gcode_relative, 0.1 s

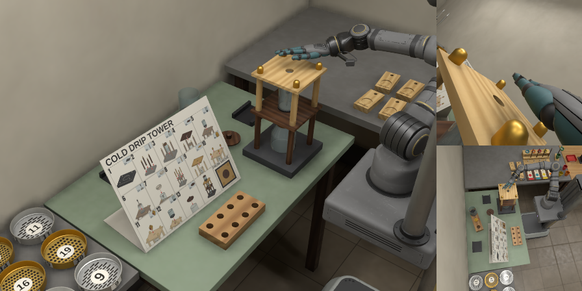R 469 -134 319, 38 39 -84, 68 50 54, 24, tips 47 87 62, 22 120 82, 4 127 89. Base. Camera -259 1199 1237, 48 -61 -63, -79 -61 -1

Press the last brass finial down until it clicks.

G91 G1 X13.1 Y0.4 Z-0.1 A0.0 B0.0 C3.6 S23.9
